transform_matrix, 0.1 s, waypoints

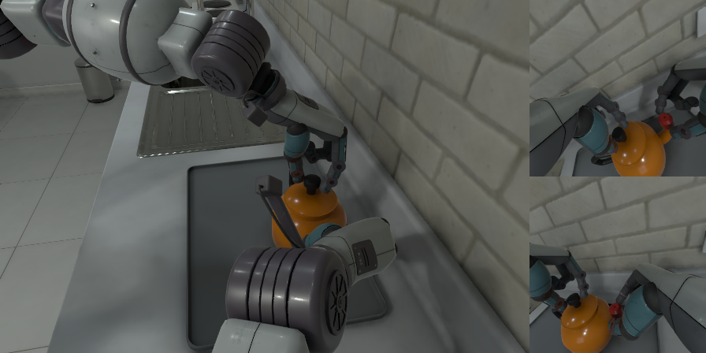R 919 66 117, 6 70 -71, 100 -8 0, 19, tips 21 31 153, 23 86 154, 8 54 93. L 927 178 149, 3 0 -100, -100 -4 -3, 3, tips 2 -41 153, 42 -73 155, 9 -56 87. Camera 729 -252 520, 20 76 -62, 96 -26 -1
right matrix: 0.058 0.997 0.055 0.919 0.709 -0.080 0.700 0.066 0.702 -0.001 -0.712 0.117; gripper: 0.019; thumb: 0.021 0.031 0.153; index: 0.023 0.086 0.154; middle: 0.008 0.054 0.093
left matrix: 0.036 -0.999 0.028 0.927 -0.999 -0.037 -0.004 0.178 0.005 -0.028 -1.000 0.149; gripper: 0.003; thumb: 0.002 -0.041 0.153; index: 0.042 -0.073 0.155; middle: 0.009 -0.056 0.087

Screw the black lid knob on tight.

right matrix: 0.052 0.997 0.051 0.919 0.712 -0.073 0.698 0.065 0.700 0.000 -0.714 0.118; gripper: 0.018; thumb: 0.022 0.030 0.153; index: 0.023 0.085 0.154; middle: 0.008 0.055 0.092
left matrix: 0.030 -0.999 0.035 0.927 -1.000 -0.030 -0.006 0.178 0.007 -0.035 -0.999 0.150; gripper: 0.018; thumb: 0.023 -0.031 0.153; index: 0.023 -0.084 0.155
